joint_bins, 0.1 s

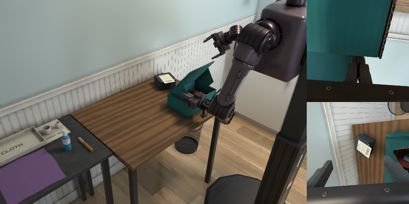R joints 11 34 -35 129 -7 -81 -35, 509 -125 1103, 74 -1 -67, -67 1 -74, 100. L joints 8 18 -77 68 76 -2 42, 483 109 901, 100 4 2, -4 100 -4, 3. Torso joints 870. Base. Camera -375 1131 1720, 62 -56 -55, -67 -74 0

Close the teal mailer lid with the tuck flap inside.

145 125 108 122 130 121 140 231 128 128 128 128 128 128 128 11 128 128 128 128
